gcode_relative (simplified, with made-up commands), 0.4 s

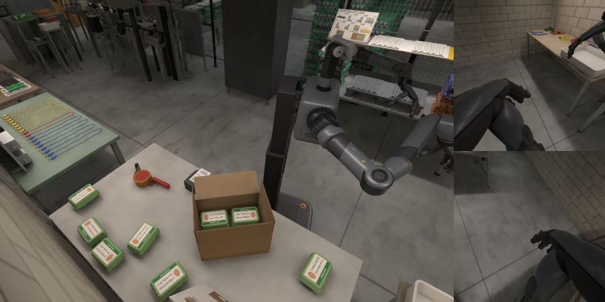R 556 -143 384, -30 -2 -95, 93 24 -30, 96, tips 16 -26 116, 30 118 116, 6 119 117, -19 119 113. L 482 227 407, -28 -47 -83, -94 32 14, 96, tips 17 13 122, 29 -105 124, 6 -107 125, -18 -107 121. Base. Camera 10 -1125 1154, -28 67 -68, 93 36 -4

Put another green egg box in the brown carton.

M100 (base) -1.0 0.0 0.0
